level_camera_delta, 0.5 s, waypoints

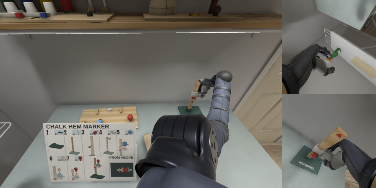R 414 521 644, 0 100 0, -3 0 100, 31, tips 15 24 124, 24 70 125, 6 70 125, -10 43 56, -22 42 51. L -576 329 85, -85 37 -38, 21 -43 -88, 38, tips 15 -20 125, 24 -73 125, 6 -73 125, -10 -40 66, -22 -39 59. Base. Head -63 39. Camera 1457, 0 63 78, 100 0 0

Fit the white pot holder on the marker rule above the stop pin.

R500500500500500500505t500496500i500503500m500503500r500500500l500500500 L500500500500500500501t500500500i500500500m500500500r500499499l500500500 E500500
